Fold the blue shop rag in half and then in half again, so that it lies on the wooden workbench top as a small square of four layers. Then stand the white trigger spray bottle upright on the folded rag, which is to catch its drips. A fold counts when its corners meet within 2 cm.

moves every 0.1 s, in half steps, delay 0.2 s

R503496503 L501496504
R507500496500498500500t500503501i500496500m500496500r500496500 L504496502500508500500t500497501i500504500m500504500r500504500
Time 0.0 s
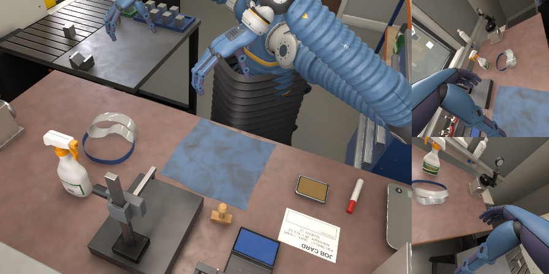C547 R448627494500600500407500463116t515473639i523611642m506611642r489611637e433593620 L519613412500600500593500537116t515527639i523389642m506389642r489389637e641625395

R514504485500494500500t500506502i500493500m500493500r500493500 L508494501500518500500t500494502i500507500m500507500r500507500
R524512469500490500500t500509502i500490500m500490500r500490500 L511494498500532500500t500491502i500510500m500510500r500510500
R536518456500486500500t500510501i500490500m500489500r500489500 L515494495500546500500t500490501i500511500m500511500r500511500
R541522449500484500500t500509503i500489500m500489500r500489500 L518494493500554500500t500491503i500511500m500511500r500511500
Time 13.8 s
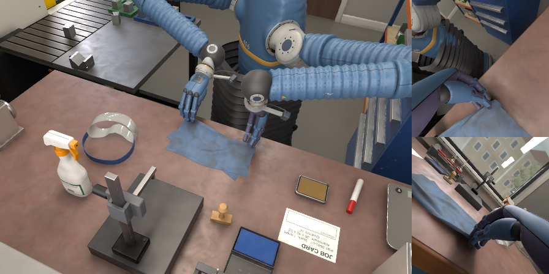C547 R498679447480589459461455420000t514530644i522543642m507543643r490541638e435616577 L548679422486594469459466415000t515469644i522457642m507457643r490459638e661599414

Rt502517499r500501500
R502496506t501509500i500500498m499502498r499507501
R504494507t501495500i501514500m500514499r500517501
R503494510t501485500i501522500m500519499r500521500
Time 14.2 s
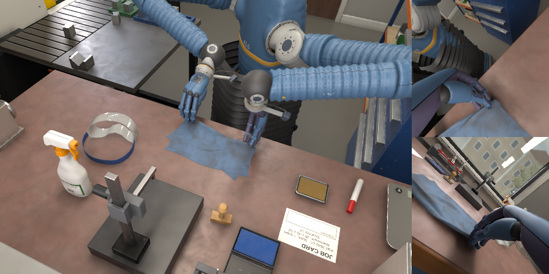C547 R498679447480589460461455420000t514530644i522543642m507543643r490542638e436616577 L548679422485594470459466415000t515469644i522457642m507457643r490459638e661599414

R503492510t500480500i500523500m500522500r500522500
R505492509t500487499i500514500r500513499
R505492509i500505500
R505482509t500499500
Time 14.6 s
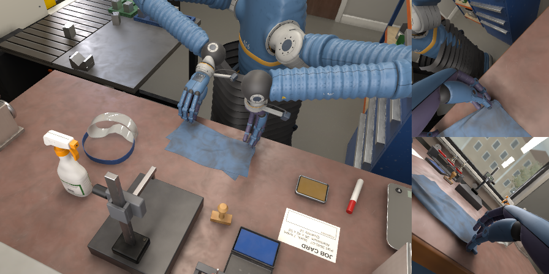C547 R499678448480589460461455420035t515516645i523567642m506565642r489566638e435616578 L548679422485594470459466415000t515469644i522457642m507457643r490459638e661599414

R502472506502502499500t500499500
R497466500506510495500
R489468493511520488500
R483476483515528484500
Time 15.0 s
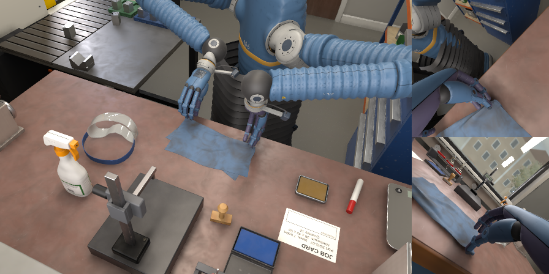C547 R499675449481590461460456420040t515514644i523569642m506569642r489570637e436613579 L548679422486594470459466415000t515469644i522457642m507457643r490459638e661599414

R478484477520536480500
R475492474521538479500
R474496472521538479500
R471500472523538480500
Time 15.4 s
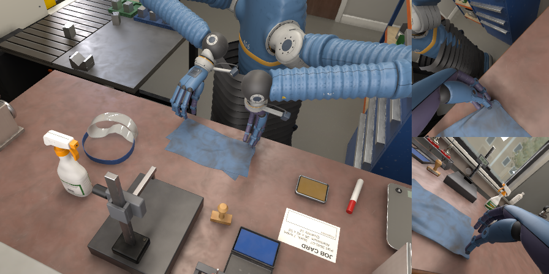C547 R496671446486596476438473427040t515514644i523569642m506569642r489570637e439610573 L548679421486594470459466415000t515469644i522457642m507457643r490459638e661599414

R469504474521538482500
R472508477517534483500
R475514480515528484500
R476514484514522488500
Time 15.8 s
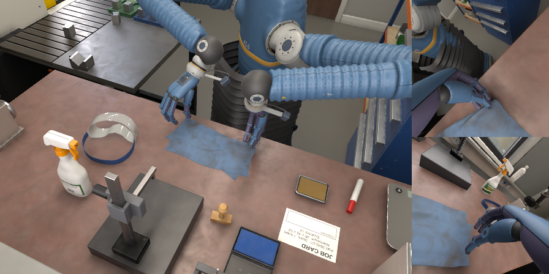C547 R490673441497600494417494444040t515514644i523569642m506569642r489570637e444611564 L548679422486594470459466415000t515469644i522457642m507457643r490459638e661599414

R481512487509516492500
R490504495
R498500501500504500500
R501496504
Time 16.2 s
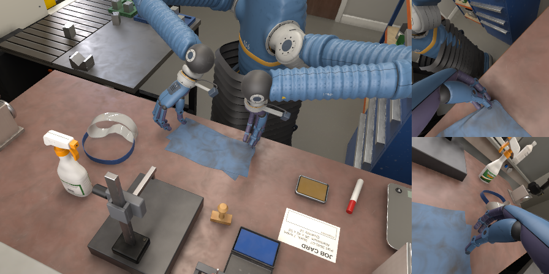C547 R485676437505600502410506457040t515514644i523569642m506569642r489570637e447614558 L548679421486594470459466415000t515469644i522457642m507457643r490459638e661599414

R501496502500500500500
hold
hold
R503510503498496501500t500497500i500503500m500503500r500503500
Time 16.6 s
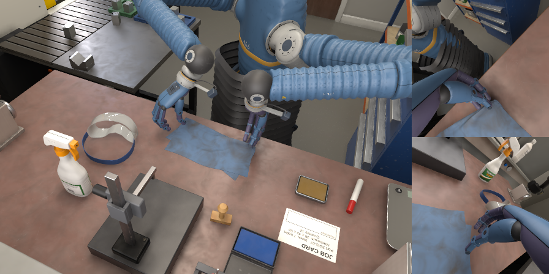C547 R485676437505600503409506458040t515514644i523569642m506569642r489570637e447615558 L548679422485594470459466415000t515469644i522457642m507457643r490459638e661599414

R504524505498494501500
R502526506500494500500i500502500m500502500e496528493
R500518503500494500500
R501512502
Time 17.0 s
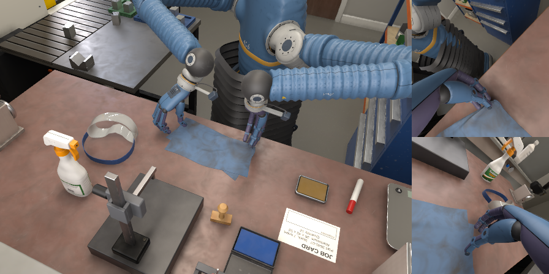C547 R486680437505600502411505455045t515511644i523572642m506572642r489572637e447616558 L548679422485594470459466415000t515469644i522457642m507457643r490459638e661599414

R503508503
R503502503498498501500
R501500504
hold
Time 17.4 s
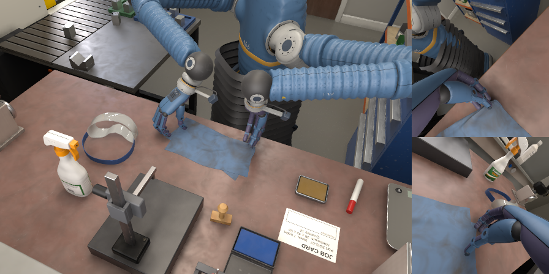C547 R486683437505600502412505453046t515511644i523572642m506572642r489572637e446619558 L548679422485594470459466415000t515469644i522457642m507457643r490459638e661599414

hold
R503500503507494502500t500498499i500503500m500502500r500502500
R505500506513488502500t500493499i500507501m500506500r500506500
R507500508510486502500t500489498i500512501m500509500r500509500
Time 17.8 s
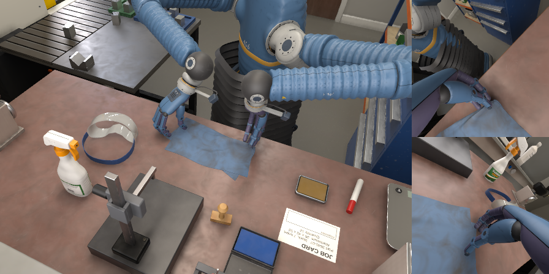C547 R486683437504600502412504452046t515511644i523571642m506572642r489573637e446619558 L548679422486594470459466415000t515469644i522457642m507457643r490459638e661599414

R505500509503488500500t500488498i499515501m500509500r500509500
R503502510500490500500t500493499i500514501m500506500r500506500
R503502510498490501500t500497500i500512501
R503502510498490501500i500510501
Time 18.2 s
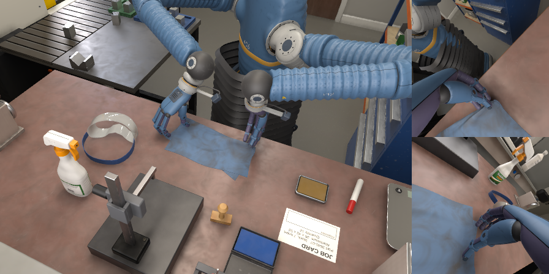C547 R487683439502600507417505445066t515500643i522581642m506582642r489582637e446618558 L548679422485594470459466415000t515469644i522457642m507457643r490459638e661599414

R502502509500492500500i501508500
hold
R501502504502498499500i501503500r500499500
Rt500507501i500496500m500498499r500496500
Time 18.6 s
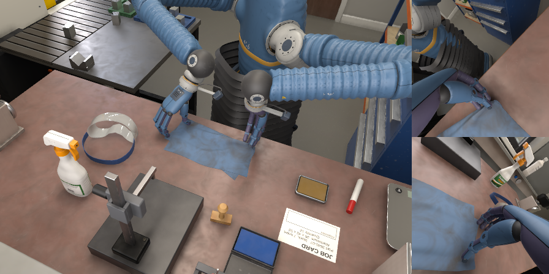C547 R487683440500600506421503439072t515499643i522588642m506583642r489584637e445617560 L548679422485594470459466415000t515469644i522457642m507457643r490459638e661599414

Rt500513502i500491500m500496499
Rt500515502i500489500m500495499
R500500500503506497500t500513502i500488500m500494500r500496500
R496498493506518495500t500513502i500490500m500493500r500494500
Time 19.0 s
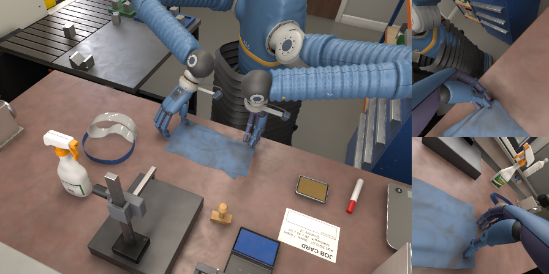C547 R487683440500600506421503439061t515506644i523584641m506581641r489580637e445617560 L548679422485594470459466415000t515469644i522457642m507457643r490459638e661599414

R495498488505524493500t500513501i500491499m500492500r500493500
R494500490505522493500t500512500i500493499m500493499r500493500
R495498494503518495500t500511500i500494500m500493500r500493500
R496498495502516496500t500509500i500494500m500494500r500493500
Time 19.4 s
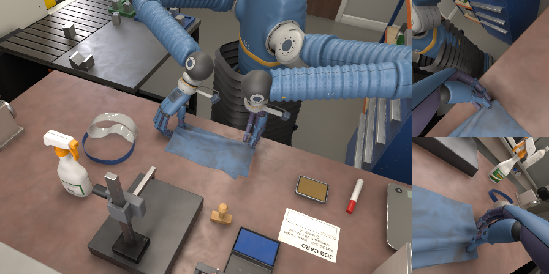C547 R486683438505600508414508449038t515518646i523571641m506572641r489574638e447618557 L548679421485594470459466415000t515469644i522457642m507457643r490459638e661599414

R496498498500512500500t500504500m500495501r500493500
R500500500498510504500t500501499m500496500r500493500
R501500502497506508500t500499499i500499501m500497500r500494500
R503502503495502510500i500500501m500497500r500496500
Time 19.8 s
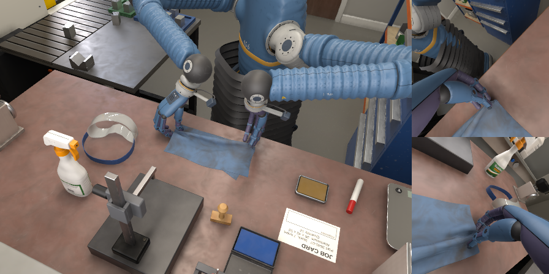C547 R486683437507599509410510458025t515524645i522564640m506564641r489565638e448618555 L548679422485594470459466415000t515469644i522457642m507457643r490459638e661599414

R503502503497500508500i500500501r500496500
Ri500500501m500498501
Rm500498501r500497500
Ri500499500
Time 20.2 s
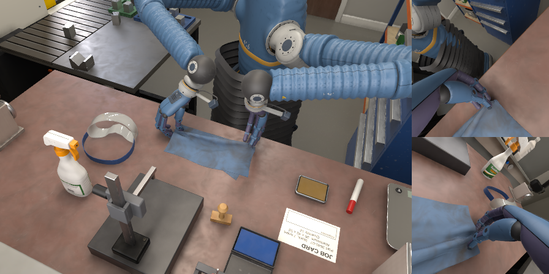C547 R486683437502600507409505460024t514523644i522564641m506561641r489559638e449617554 L548679422485594470459466415000t515469644i522457642m507457643r490459638e661599414

Rr500498500
Rt501500500r500499500
R501502504500496503500t501494500i501505501m500506500r500507501
R502502506500492503500t501482499i501516501m500518500r500521501
R504502507498490501500t500475498i500522501m500525500r500526500
R504502507498488501500t500477497i500521500m500519500r500518499
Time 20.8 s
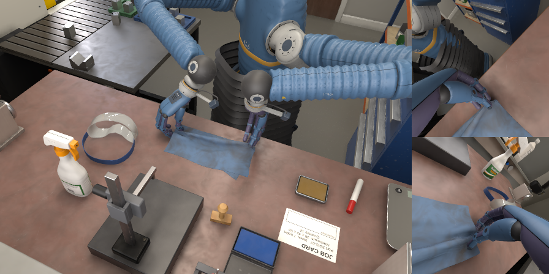C547 R486683437501600507409504458027t515521644i523565642m506563642r489560638e449616554 L548679422485594470459466415000t515469644i522457642m507457643r490459638e661599414

R502502509498486501500t500483497i500518500m500510500r500512499
R502502509498486501500t500494499i501514500
R502502509500486500500t500499500i501510500
R503502510500486500500t500502501m500501500
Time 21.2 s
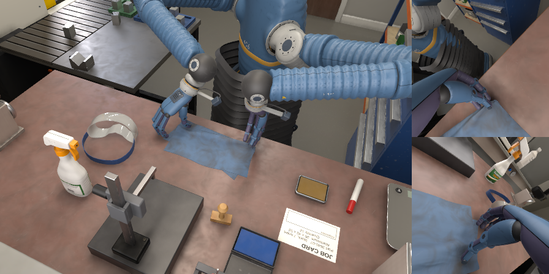C547 R486683438500600505413502450075t515495642i523585641m506585642r489584638e448616556 L548679422485594470459466415000t515469644i522457642m507457643r490459638e661599414

R503502510500488500500t500504501i500498501m500498500r500498500
R503502510500488500500t500509502i500491500m500496499r500495500
R503502510500490500500t500514503i500486500m500494499r500495500
R504502507500492500500t500514503i500487500m500495499r500495500
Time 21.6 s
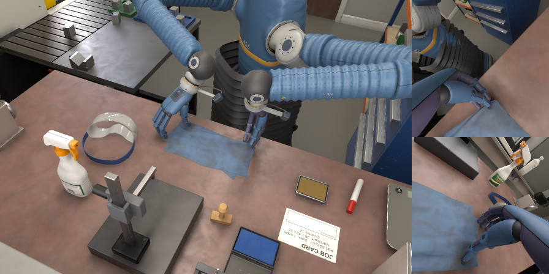C547 R486683439498600505418501442077t515496642i523591641m506585642r489585638e446616559 L548679422485594470459466415000t515469644i522457642m507457643r490459638e661599414

Rt499510502m500496500r500495500
R498502504t499507501m500496500r500494500
R498498504t499505501r500494500
R498490504t499504501
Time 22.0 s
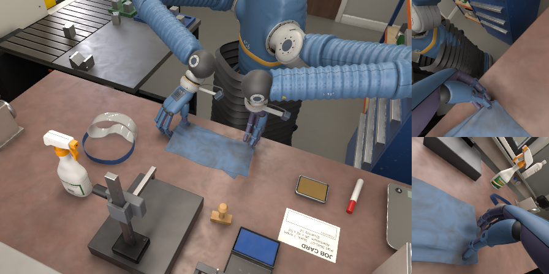C547 R487683440498600505421501438060t516502643i523577641m506579641r489579638e445616560 L548679422485594470459466415000t515469644i522457642m507457643r490459638e661599414

R500482503m500498500r500497500
R501476504t500501500r500498500
R503482503t500497499i500503501m500503501r500507500
R503490503t500493499i500507501m500508501r500511500
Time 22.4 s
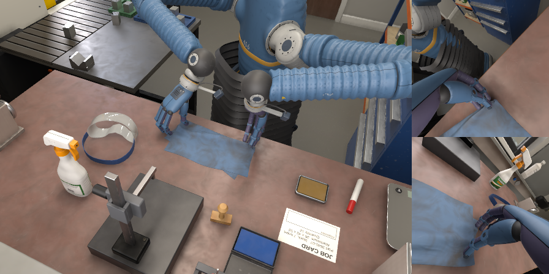C547 R487681440498600505421501438055t515506644i523577641m506576641r489573638e445615561 L548679421486594470459467415000t515469644i522457642m507457643r490459638e661599414

Rt500491498i500509500m500510500r500512500
Rm500507500r500508500
Ri500503500
R498496501t500505501i500495500m500494500r500494500
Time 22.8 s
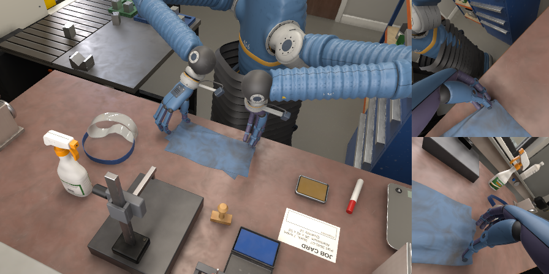C547 R487680440498600505421501438070t515499643i523584642m506584642r489584638e445614561 L548679422485594470459466415000t515469644i522457642m507457643r490459638e661599414

R497496497502504499500t500508501i500490500m500490500r500490500
R496496495502508499500t500511502i500488500m500488500r500488500
R498496494502508499500t500503501i500498500m500499500r500495500
R495496494502506499500t500509501i500496499m500498499r500497500
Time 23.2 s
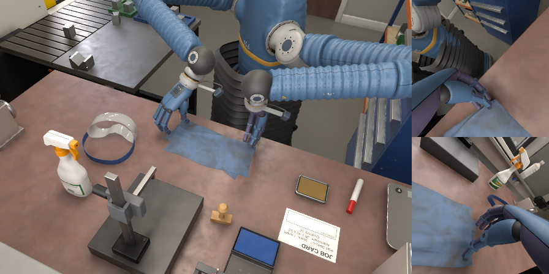C547 R487680439498600505420502440060t515503643i523579642m506578642r489579638e446614560 L548679422485594470459466415000t515469644i522457642m507457643r490459638e661599414

R495496494500506500500t500501500i500498500m500498500
R495496497500508500500i500498500m500499500
R496496495502508499500t500506501i500495500m500496500
R497498497500506497500t500499500i500501500m500501500
